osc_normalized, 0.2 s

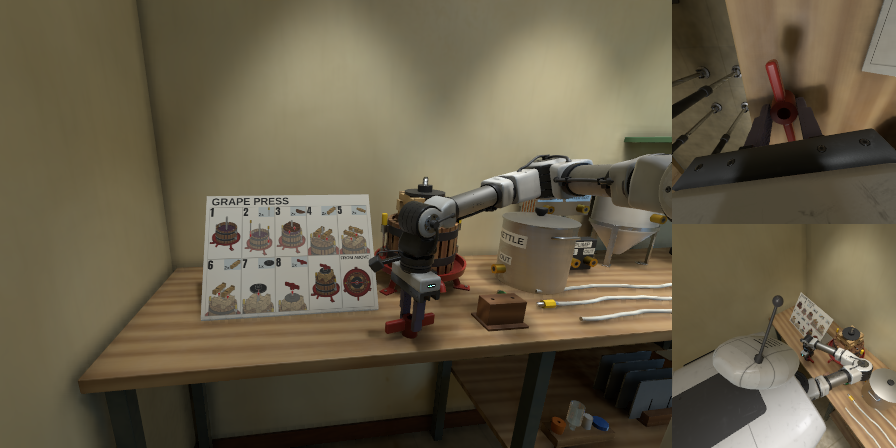R 507 276 35, 0 1 -100, 98 20 0, 34. Base. Camera -55 523 407, 96 -14 -26, -14 -99 1

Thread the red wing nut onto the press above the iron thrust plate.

[0.020, -0.016, 0.153, 0.000, 0.000, 0.000, 0.57, 0.000, 0.000, 0.000]
